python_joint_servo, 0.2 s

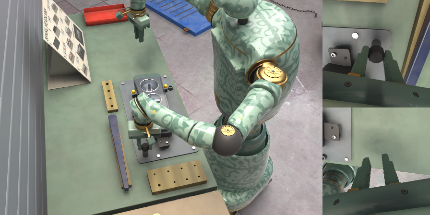R joints 115 60 -85 115 -122 127 -10, 452 -277 173, 0 0 -100, 37 -93 0, 22. L joints 104 46 -93 97 125 -106 -15, 540 242 62, 0 0 -100, 99 -17 0, 29. Torso joints 238. Base. Camera 677 1020 1083, -17 -67 -72, -97 24 0
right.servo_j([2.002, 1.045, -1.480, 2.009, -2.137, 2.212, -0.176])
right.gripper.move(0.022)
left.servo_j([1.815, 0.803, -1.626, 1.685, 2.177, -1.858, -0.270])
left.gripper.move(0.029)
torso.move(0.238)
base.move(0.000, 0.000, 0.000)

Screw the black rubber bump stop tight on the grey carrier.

right.servo_j([1.999, 1.045, -1.480, 2.009, -2.137, 2.210, -0.174])
left.servo_j([1.769, 0.805, -1.568, 1.680, 2.176, -1.896, -0.739])
left.gripper.move(0.023)
